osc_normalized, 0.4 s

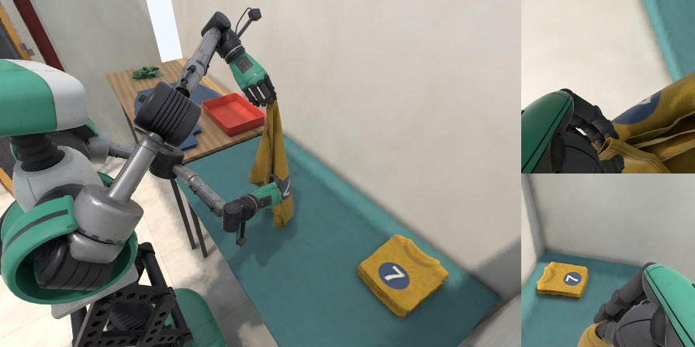R 555 -23 1366, 48 -9 -87, -18 -98 0, 0, tips 14 42 124, 21 49 125, 5 50 126, -12 47 122, -28 49 109. L 511 -73 1084, 50 82 -28, -85 53 0, 11, tips 15 -32 124, 21 -60 125, 4 -56 125, -12 -56 122, -28 -58 109. Base. Camera 146 -614 1717, 40 64 -66, 84 -54 -2

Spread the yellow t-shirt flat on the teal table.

[0.000, 0.000, 0.000, 0.000, 0.000, 0.000, 1.00, 0.000, 0.000, 0.000, 0.000, 0.000, 0.000, 0.000, 0.000, 0.000, 0.000, 0.000, 0.000, 0.000, 0.000, 0.000, 0.000, 0.000, 0.000, 0.000, 0.000, 0.000, 1.00, 0.001, -0.030, 0.000, 0.000, 0.031, 0.001, 0.000, 0.039, 0.001, 0.000, 0.041, 0.001, -0.002, 0.035, 0.000, 0.000, 0.000, 0.000]
